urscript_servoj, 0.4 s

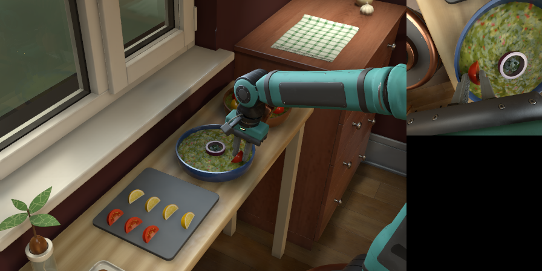R joints 3 -16 128 2 61 76, 496 -15 55, 12 2 -99, 98 18 12, 21. Camera -127 819 885, 54 -59 -60, -73 -68 0
servoj([0.0497, -0.2745, 2.2365, 0.0335, 1.0582, 1.3234])
rq_move(207)

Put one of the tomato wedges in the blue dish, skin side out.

servoj([0.0486, -0.2716, 2.2415, 0.0319, 1.0505, 1.3218])
rq_move(210)
